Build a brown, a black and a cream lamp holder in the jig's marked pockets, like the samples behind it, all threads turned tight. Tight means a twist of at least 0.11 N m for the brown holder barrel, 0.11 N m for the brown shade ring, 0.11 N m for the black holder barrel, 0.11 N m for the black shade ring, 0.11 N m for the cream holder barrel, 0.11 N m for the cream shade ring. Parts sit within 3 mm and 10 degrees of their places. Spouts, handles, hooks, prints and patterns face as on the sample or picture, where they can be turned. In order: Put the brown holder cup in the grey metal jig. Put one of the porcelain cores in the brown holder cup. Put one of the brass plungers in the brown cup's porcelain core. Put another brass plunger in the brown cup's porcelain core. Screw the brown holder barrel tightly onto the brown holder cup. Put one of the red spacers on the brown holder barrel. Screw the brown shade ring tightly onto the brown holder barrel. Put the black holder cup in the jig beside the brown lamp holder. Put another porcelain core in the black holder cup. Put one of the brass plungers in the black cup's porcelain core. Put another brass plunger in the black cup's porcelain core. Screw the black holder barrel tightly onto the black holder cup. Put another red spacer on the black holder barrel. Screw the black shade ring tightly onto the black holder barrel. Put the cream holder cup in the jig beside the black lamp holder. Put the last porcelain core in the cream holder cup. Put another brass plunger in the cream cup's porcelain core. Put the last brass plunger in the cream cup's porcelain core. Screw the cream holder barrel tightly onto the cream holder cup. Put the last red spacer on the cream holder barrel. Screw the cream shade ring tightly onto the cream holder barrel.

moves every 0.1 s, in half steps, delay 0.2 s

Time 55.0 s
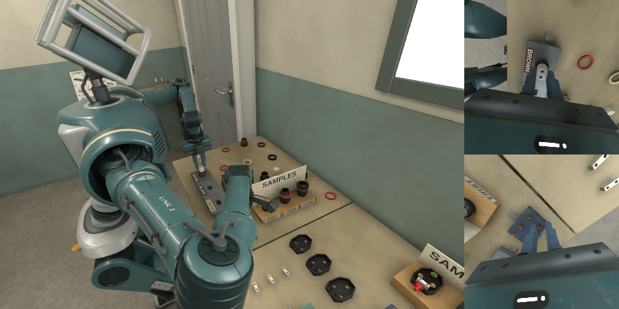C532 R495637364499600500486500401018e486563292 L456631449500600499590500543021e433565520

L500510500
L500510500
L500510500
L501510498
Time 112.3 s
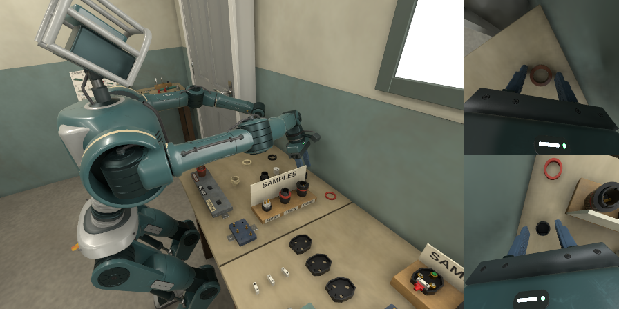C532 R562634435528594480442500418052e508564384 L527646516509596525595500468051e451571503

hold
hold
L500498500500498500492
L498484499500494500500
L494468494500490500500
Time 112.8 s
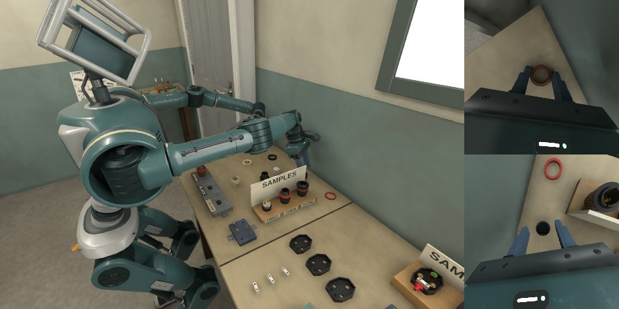C532 R562634435528594480442500418052e508564384 L527646516509596525595500469043e451571503

L478454482500480500500
L461450468500470500500
L447458457500466500500
L436472446499466502500
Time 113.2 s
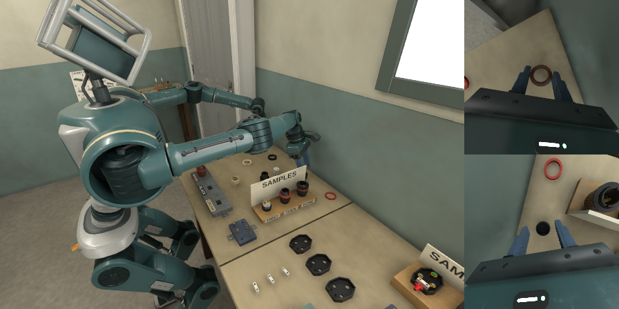C532 R562634435528594480442500418052e508564384 L524639513506596526598499480043e449566505

L431482440499464502500
L429486439499462502500
L429488439499464502500e483476513
L430490438499464502500
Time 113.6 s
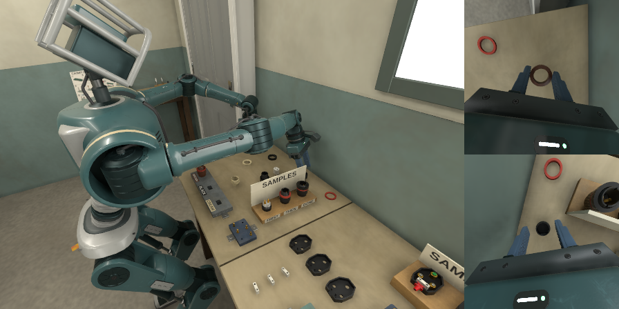C532 R562634435528594480442500418052e508564384 L510632501499596527600499507043e444559511

L430490438499462502500
L430490438499464502500
L430488438499464502500
L430488438500464500500
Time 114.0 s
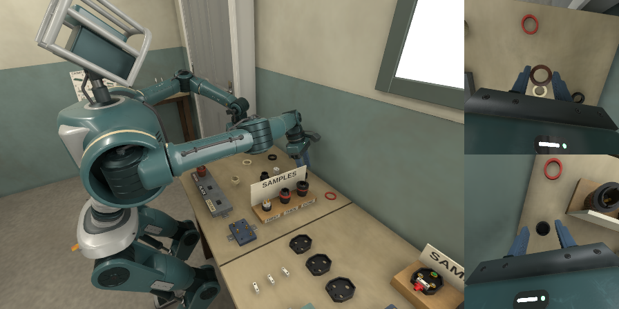C532 R562634435528594480442500418052e508564384 L495630487492597525594499534043e440555514

L430490438500464500500
L432490439499464502500
L432488439499462502500
L432488439499464502500
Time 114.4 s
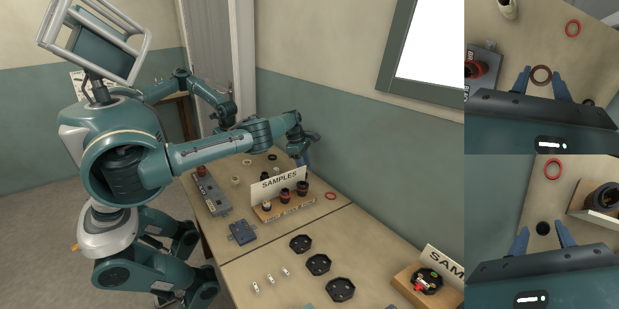C532 R562634435528594480442500418052e508564384 L480627473486597522581499558043e439553515

L433490437500464500500e507490492
L434492438500464500500e511490490
L441496447499468502500e511496490
L450500454499474502500
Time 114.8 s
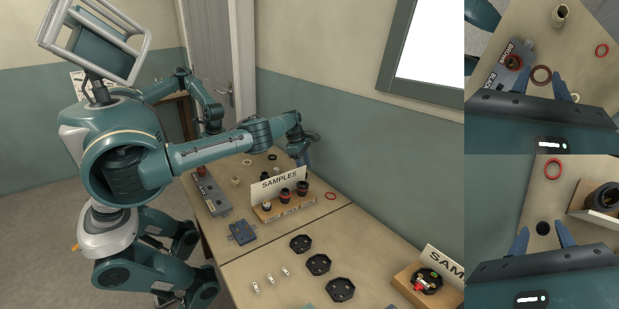C532 R562634435528594480442500418052e508564384 L465624459481597517562499578043e440552514

L465506468500482500500
L479510481498490499500
L487508490
L497502498500498500500
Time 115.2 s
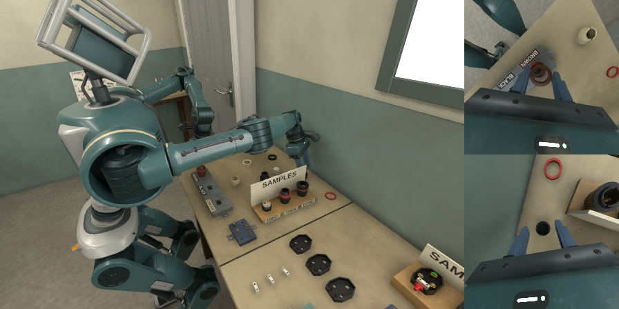C532 R562634435528594480442500418052e508564384 L455625450478597512548500588043e442552512

hold
hold
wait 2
L503504499
L503508499
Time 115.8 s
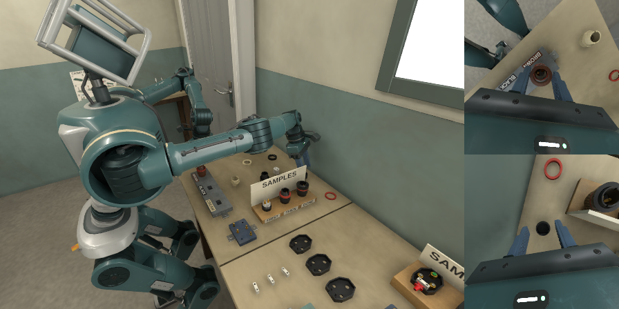C532 R562634435528594480442500418052e508564384 L454625450477597512547500588043e442552511

L500510500
L500510500
L500510500
L500510500
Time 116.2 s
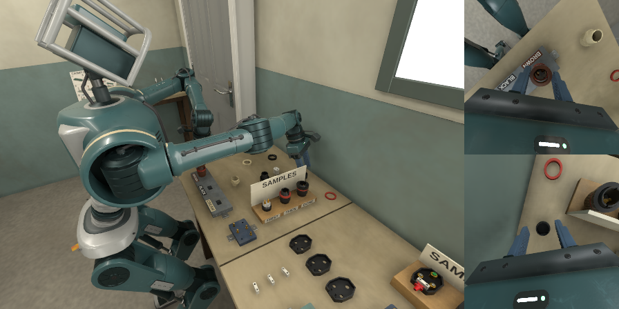C532 R562634435528594480442500418052e508564384 L454627450477597512547500588043e443553511

L500510500
L500508500
L500506500
hold
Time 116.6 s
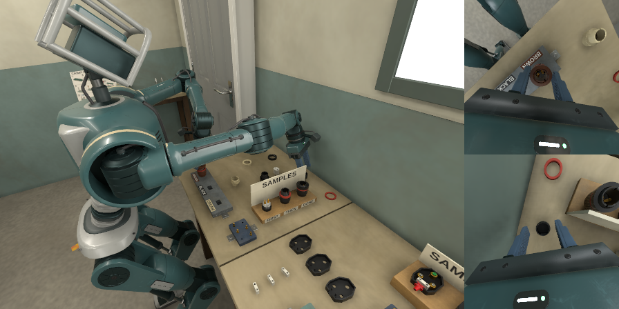C532 R562634435528594480442500418052e508564384 L454629450477597512547500588043e443554511

hold
L500500500
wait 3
L500500500500500500511
hold
hold
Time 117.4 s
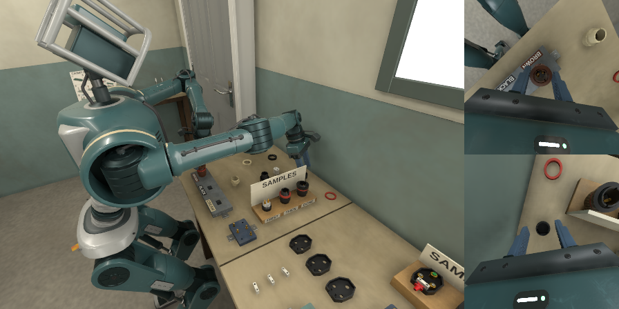C532 R562634435528594480442500418052e508564384 L454629450477597512547500588043e443555511

hold
hold
L501504498496500495500
L503506499493500489500
L503504499490500482500
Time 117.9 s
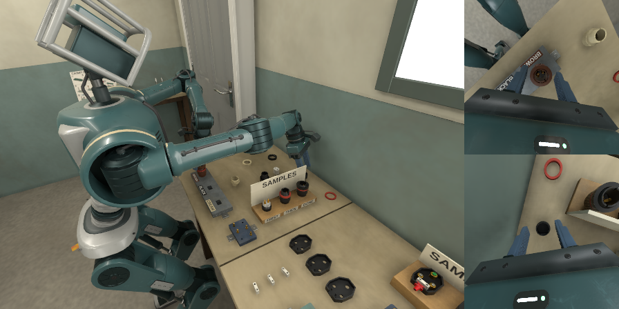C532 R562634435528594480442500418052e508564384 L455629449478597511547500588054e443555511

L504502498489500480500
L504502498489500480500
L504502498490500482500
L503502499494500487500
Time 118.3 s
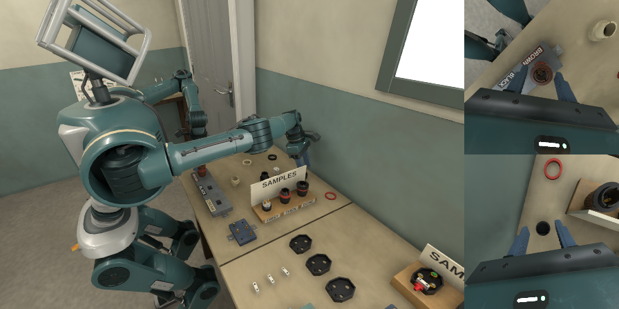C532 R562634435528594480442500418052e508564384 L455630449491600504547501588054e439555515

L500500500495500492500
L500500500498500496500
hold
hold
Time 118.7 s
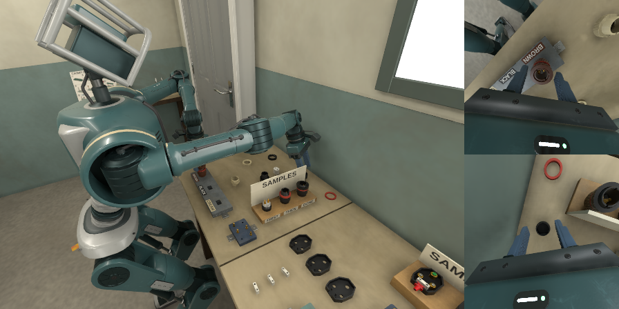C532 R562634435528594480442500418052e508564384 L456630449500600499547501588054e434556519

L500500500500500500484
hold
hold
hold
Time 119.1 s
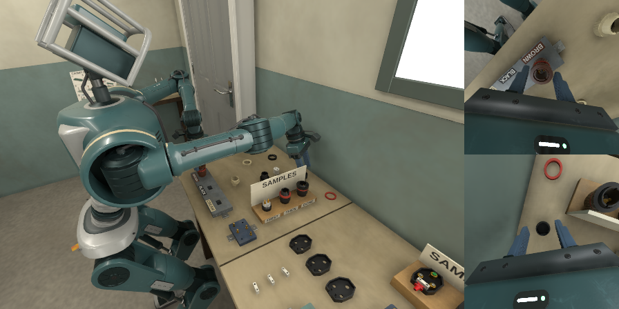C532 R562634435528594480442500418052e508564384 L456630449500600499547501588045e434556519

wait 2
L500500500500546500500
L500500500500592500500e501492498
L500500500500606500500
L500500500500606500500
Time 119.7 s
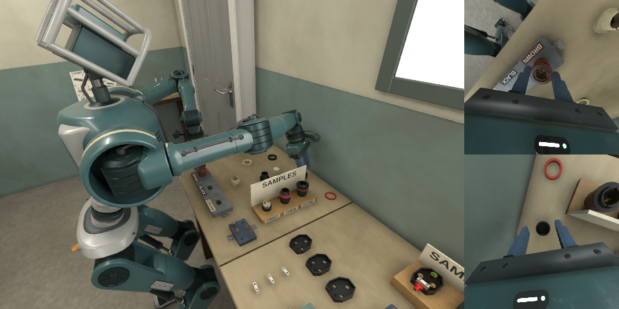C532 R562634435528594480442500418052e508564384 L456630449500600499559501581043e434556519

L500500500500606500500e502492497
L500500500500608500500
L500500500500606500500
L500500500500606500500e502490497
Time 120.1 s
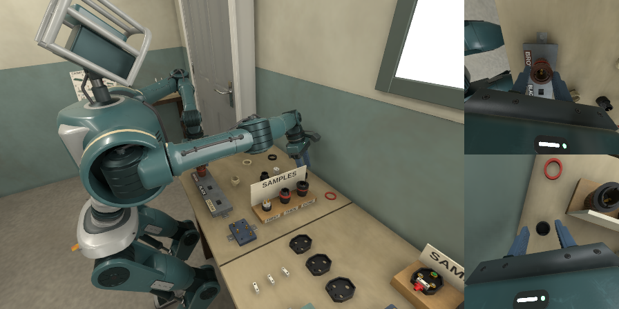C532 R562634435528594480442500418052e508564384 L456630449500600499599500512043e434554518

L500500500500608500500
L500500500500608500500
L500500500500608500500
L500500500500606500500e501490498
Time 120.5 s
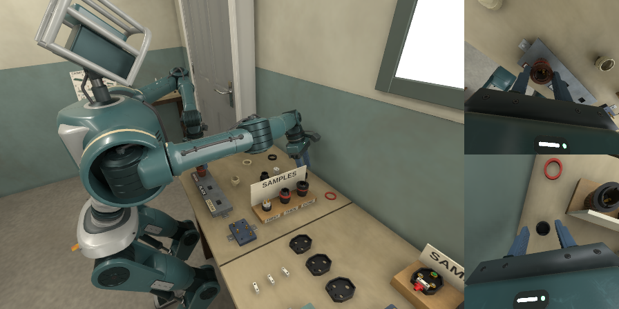C532 R562634435528594480442500418052e508564384 L456630449500600499577499436043e435553518

L500500500500608500500
L500500500502608501500
L500500500500608500500e502492497
L500500500500608500500
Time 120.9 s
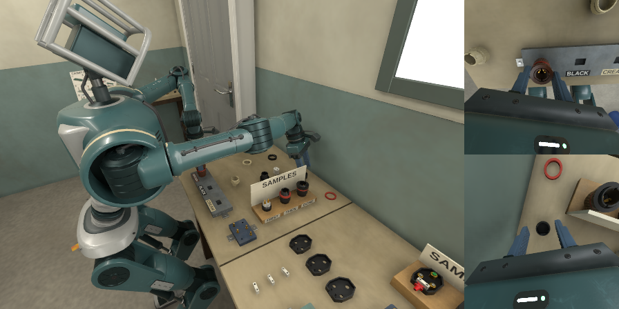C532 R562634435528594480442500418052e508564384 L456630449500600499506499400043e435552518

L499500502500606500500
L500500500500598500500
L500500500500562500500
Le501492498
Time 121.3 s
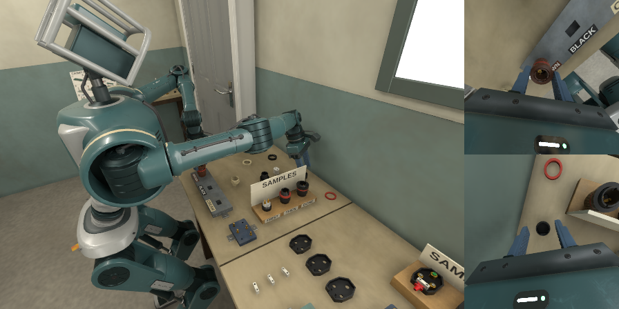C532 R562634435528594480442500418052e508564384 L456630449500600499431499428043e435551517

L500500500500504500500
hold
hold
L500500500500500500510
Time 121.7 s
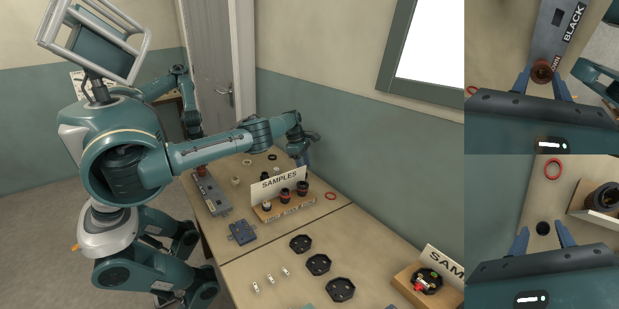C532 R562634435528594480442500418052e508564384 L456630449500600499414500450043e435550517

L500500500500500500509
hold
hold
L500500500500492500500
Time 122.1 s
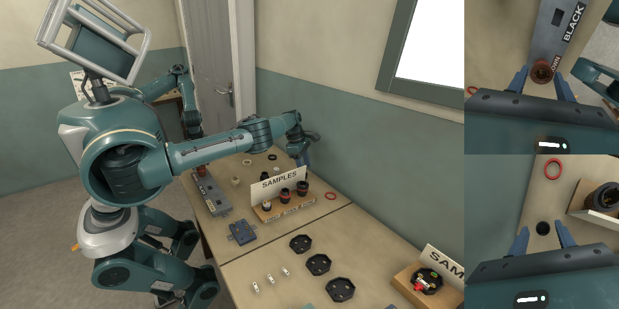C532 R562634435528594480442500418052e508564384 L456630449500600499414500450052e435550517

L500500500500454500500
L500500500500416500500
L500500500501398498500
L500500500501394498500e500502500
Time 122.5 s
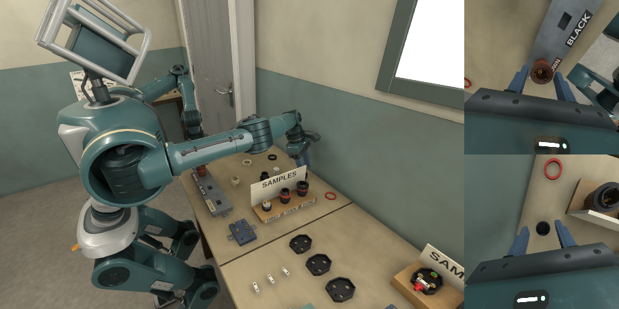C532 R562634435528594480442500418052e508564384 L456630449500600499428499430052e435550517

L500500500500394500500
L500500500500394500500
L500500500500394500500
L500500500500392500500e500502500
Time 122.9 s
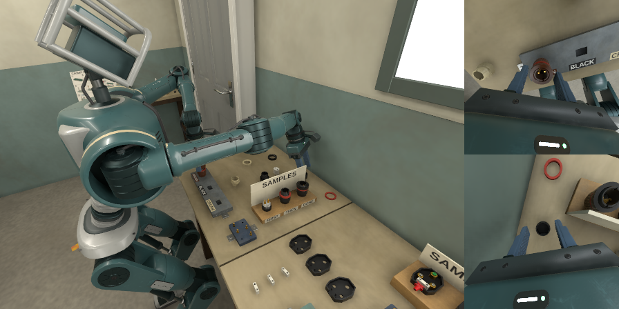C532 R562634435528594480442500418052e508564384 L456630449500600499500499400052e435551517

L502500501500394500500
L500500500500394500500
L500500500500394500500
L500500500500394500500e499502502
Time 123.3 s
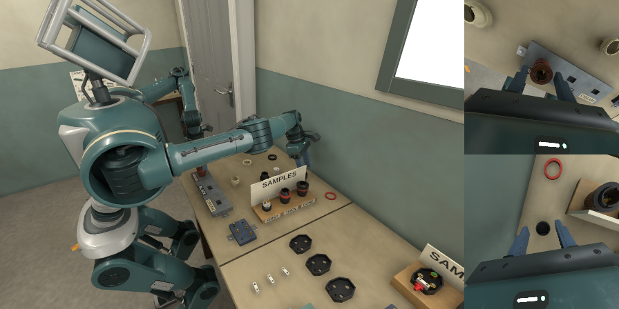C532 R562634435528594480442500418052e508564384 L456630449500600500573500431052e435553518

L500500500500394500500
L500500500500394500500
L500500500500394500500
L500500500500394500500e499502502
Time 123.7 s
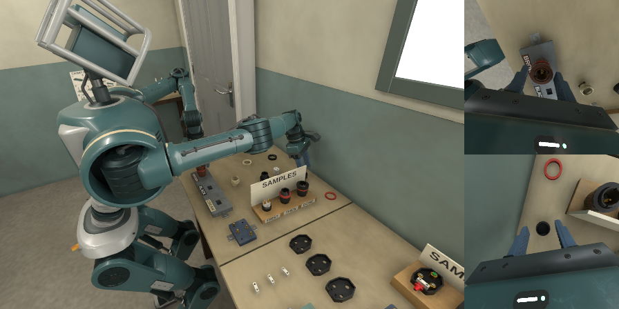C532 R562634435528594480442500418052e508564384 L456630449500600499600500506052e435554518

L500500500500394500500
L500500500501394498500
L500500500500394500500
L500500500500394500500e499506502
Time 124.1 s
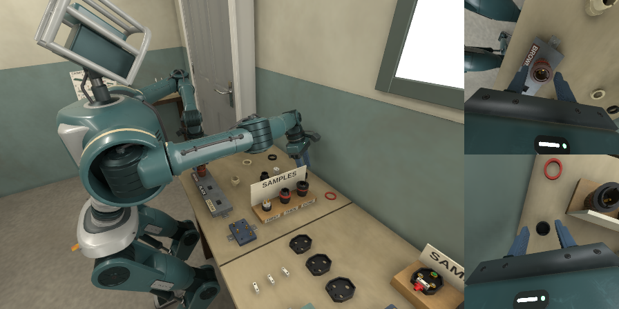C532 R562634435528594480442500418052e508564384 L456630449500600499564501577052e434555519

L500500500502394501500
L501500498500394500500
L501500498500396500500e500506500
L499500502500394500500
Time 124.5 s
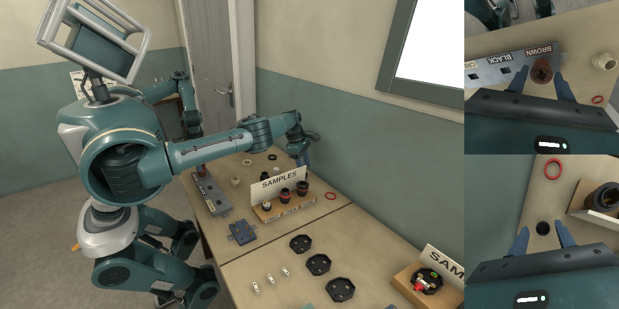C532 R562634435528594480442500418052e508564384 L456630449500600499489501599052e434557519

L500500500500394500500
L500500500500394500500e499504502
L500500500500394500500
L500500500500402500500
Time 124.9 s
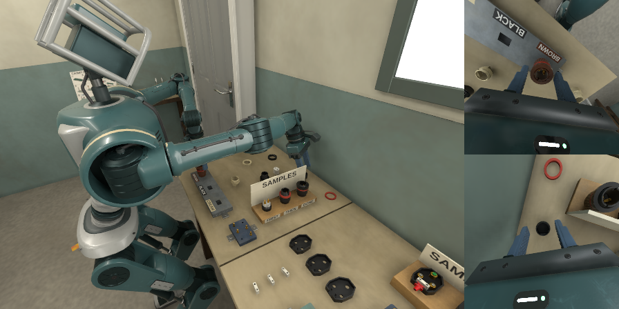C532 R562634435528594480442500418052e508564384 L456630449500600499420501560052e433559520

L500500500500438500500
hold
hold
L500500500500500500486
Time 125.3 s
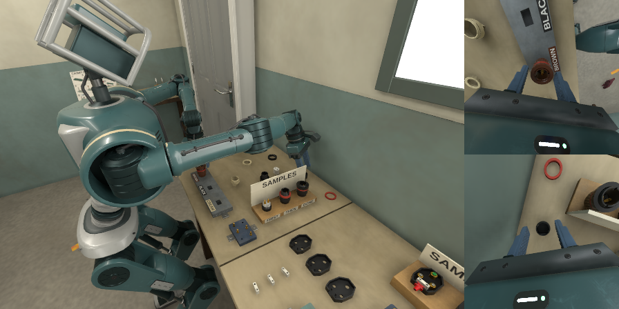C532 R562634435528594480442500418052e508564384 L456630449501600499400501507052e433561520

hold
hold
hold
L500500500500508500500
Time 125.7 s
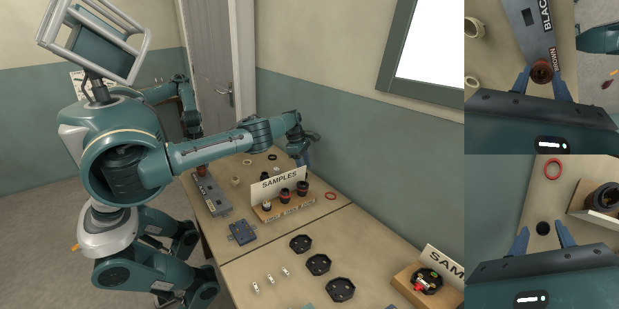C532 R562634435528594480442500418052e508564384 L456630449501600499400501507043e433561520

L500500500500546500500
L500500500500586500500e503488495
L500502500500602500500
L500502500500606500500
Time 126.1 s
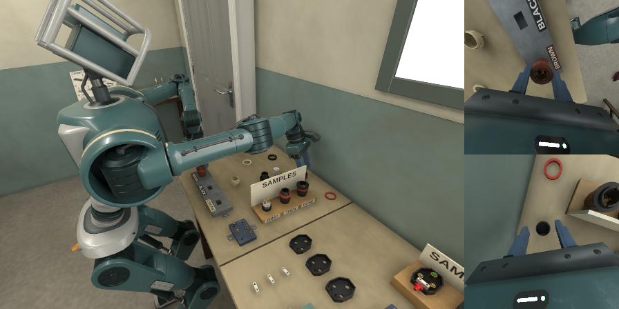C532 R562634435528594480442500418052e508564384 L456630449501600499405501530043e433561520

L500502500500606500500e503490495
L500502500500606500500
L500502500500606500500
L500502500500606500500e504492498
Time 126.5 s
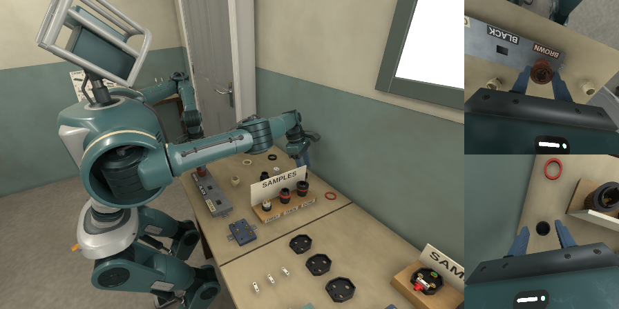C532 R562634435528594480442500418052e508564384 L456631449500600498456502590043e434558519

L500502500500606500500
L500502500500608500500
L499502502500606500500
L500502500500606500500e503490495
